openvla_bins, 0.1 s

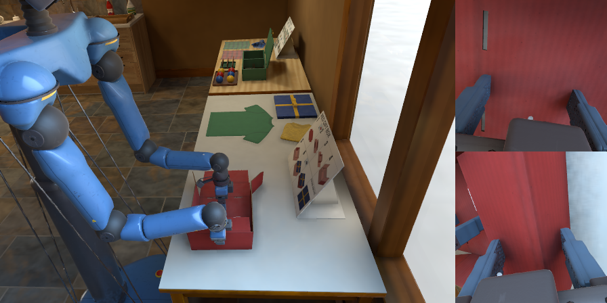R -25 291 1176, 7 44 89, 0 90 -45, 69. L -17 225 1375, 7 82 56, -5 57 -82, 93. Base. Camera 974, -6 -82 -56

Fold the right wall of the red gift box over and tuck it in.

128 130 129 123 128 128 175 128 128 128 128 128 128 255 128 128 128
